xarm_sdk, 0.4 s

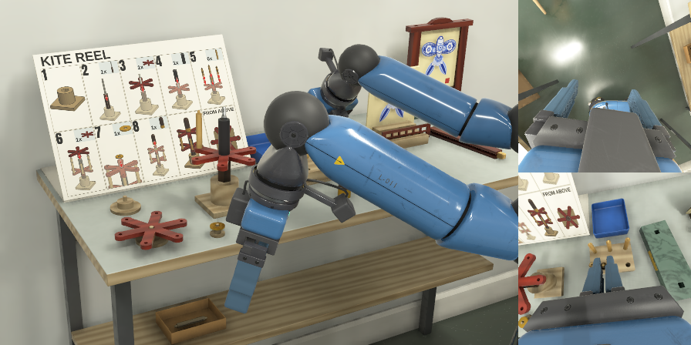R 462 -466 131, 36 -56 -74, -84 -54 0, 10. L 561 171 154, 26 -4 -97, -14 -99 0, 94. Base. Camera 525 1033 675, 2 -92 -40, -100 -3 1
right.set_servo_cartesian([461.8, -466.0, 131.0, 179.9, -41.9, -57.5])
right.set_gripper_position(93)
left.set_servo_cartesian([561.4, 170.7, 154.4, 179.8, -15.1, -8.1])
left.set_gripper_position(850)
base.move(0.0, 0.0, 0.0)

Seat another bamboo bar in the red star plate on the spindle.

right.set_servo_cartesian([489.9, -394.5, 182.7, 179.8, -42.0, -48.6])
right.set_gripper_position(2)
left.set_servo_cartesian([561.2, 170.9, 154.5, 179.8, -15.1, -8.1])
base.move(-0.1, 0.1, 0.0)
